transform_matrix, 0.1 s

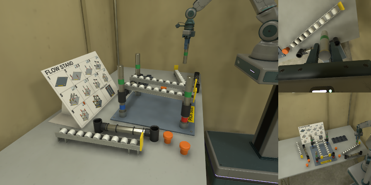R 505 -174 1003, 0 0 -100, -41 -91 0, 27. Base. Camera 672 1102 1227, 13 -89 -43, -99 -14 0
matrix: 0.910 -0.415 0.001 0.505 -0.415 -0.910 -0.002 -0.174 0.002 0.001 -1.000 1.003; gripper: 0.027
base: 0.000 0.000 0.000

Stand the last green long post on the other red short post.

matrix: 0.943 -0.334 0.002 0.507 -0.334 -0.943 -0.002 -0.106 0.002 0.001 -1.000 1.007; gripper: 0.017
